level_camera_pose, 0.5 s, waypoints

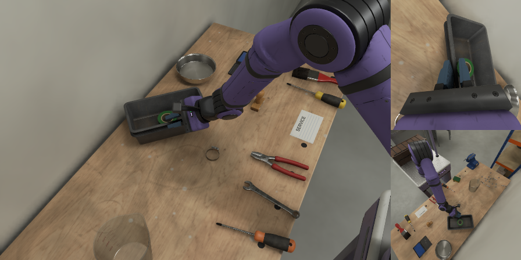R -71 730 628, -81 57 16, -25 -58 78, 16. Camera 827, -1 78 63, 100 1 0
R482682407419557516475442578016

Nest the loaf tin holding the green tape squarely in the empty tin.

R482681406419556517475441577016
